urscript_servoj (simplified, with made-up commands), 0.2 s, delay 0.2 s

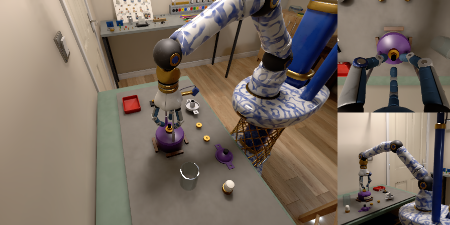R joints 2 38 3 74 -2 68 -45, 610 -1 135, 0 0 -100, 69 72 0, 32, tips 0 -24 146, 21 12 146, -21 12 146. Torso joints 529. Base. Camera 804 342 567, -35 -62 -70, -86 51 -2
servoj([0.0372, 0.6630, 0.0590, 1.2900, -0.0429, 1.1883, -0.7808])
rq_move(198)
set_thumb([0.000, -0.024, 0.146])
set_index([0.021, 0.012, 0.146])
set_middle([-0.021, 0.012, 0.146])
set_torso([0.529])
set_base([0.000, 0.000, 0.0000])

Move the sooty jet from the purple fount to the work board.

servoj([0.0374, 0.6727, 0.0586, 1.3183, -0.0443, 1.1454, -0.7798])
rq_move(197)
set_thumb([0.000, -0.025, 0.147])
